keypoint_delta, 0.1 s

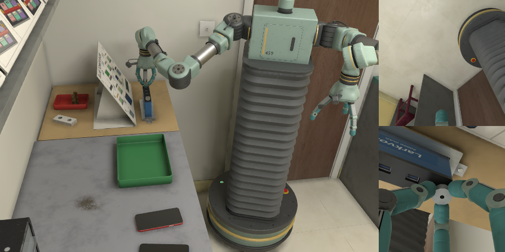R -186 812 1624, -2 100 -1, -5 1 100, 16, tips 0 -16 146, 15 8 146, -14 8 146. L 545 670 1101, 0 100 0, -98 0 17, 142, tips 0 82 147, 71 -41 147, -71 -41 147. Base. Camera 929, 2 54 84, 100 -3 0

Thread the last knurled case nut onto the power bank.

R500500501490499516509499483t500510495i489495495m508493495 L500500500 B500500500
